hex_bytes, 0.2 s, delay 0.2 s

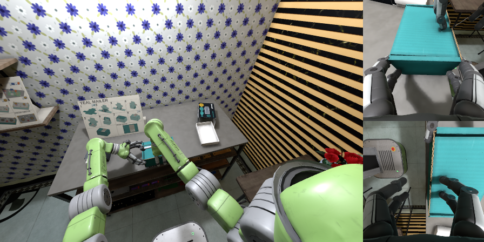R -124 657 360, -1 100 -2, -29 1 96, 66, tips 18 -42 146, 18 40 146, -18 42 146, -18 -42 146. L -251 697 414, 77 61 20, 25 0 -97, 126, tips 18 76 145, 18 -68 147, -18 -59 149, -18 63 148. Base. Camera 1565, 0 70 71, 100 0 0

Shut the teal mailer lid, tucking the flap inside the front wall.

80A7F67568008008007468008008008008008008008008008008008008008008008008008001B0800800800800800800800800800800800800800800800
